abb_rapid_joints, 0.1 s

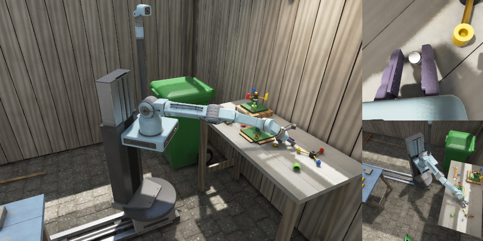R joints 4 85 46 31 105 -22 43, 942 92 34, 85 10 -52, 11 -99 0, 26. Torso joints 526. Base. Camera 656 -1247 832, -26 84 -48, 96 30 0
MoveAbsJ [4.0,84.5,45.5,30.9,105.3,-21.8,43.1], vmax, fine, tool0;
g_MoveTo 25.5;
Set_torso [525.7];
Set_base [0.0,0.0,0.0];

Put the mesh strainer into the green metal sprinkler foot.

MoveAbsJ [4.2,84.5,46.0,31.2,105.5,-21.7,42.2], vmax, fine, tool0;
g_MoveTo 20.5;
Set_base [-0.2,-0.1,0.0];
